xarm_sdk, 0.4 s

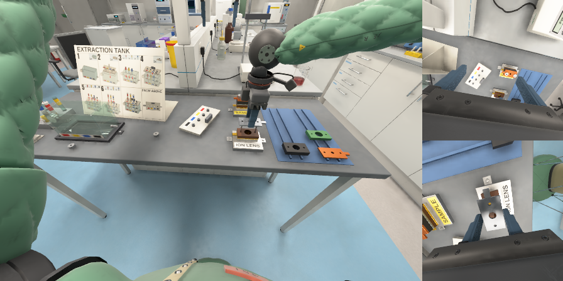R 561 -104 98, 0 0 -100, -100 0 0, 46. L 890 25 336, 0 0 -100, 0 -100 0, 110. Base. Camera 145 4 389, 72 5 -69, 7 -100 0
right.set_servo_cartesian([561.3, -104.3, 98.3, -180.0, 0.2, -90.1])
right.set_gripper_position(353)
left.set_servo_cartesian([890.5, 25.0, 335.6, -179.9, 0.1, 0.0])
left.set_gripper_position(850)
base.move(0.0, 0.0, 0.0)

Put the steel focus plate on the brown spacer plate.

right.set_servo_cartesian([561.4, -104.5, 92.0, -180.0, -0.2, -89.6])
right.set_gripper_position(277)
left.set_servo_cartesian([890.7, 25.0, 335.4, -179.9, 0.2, 0.0])
base.move(-0.1, 0.0, 0.0)
